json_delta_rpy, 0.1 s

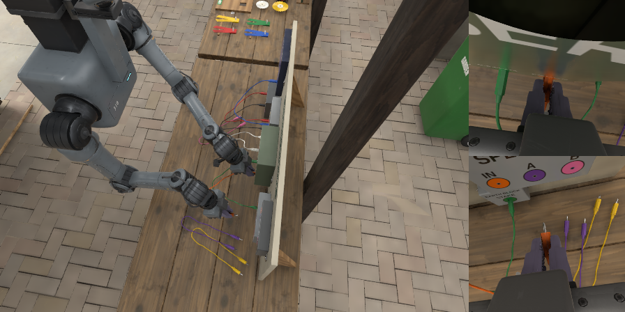R 508 -304 198, 49 0 -87, -1 -100 0, 11. L 570 -105 168, 49 0 -87, 0 -100 -1, 11. Base. Camera 581 -614 1242, -7 47 -88, 99 15 0

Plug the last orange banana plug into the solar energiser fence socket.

{"right": {"grip": 0.00}, "left": {"position": {"x": -4.8, "y": 0.1, "z": -2.0}, "rotation": {"roll": 0.2, "pitch": 0.3, "yaw": -0.1}, "grip": 0.00}}
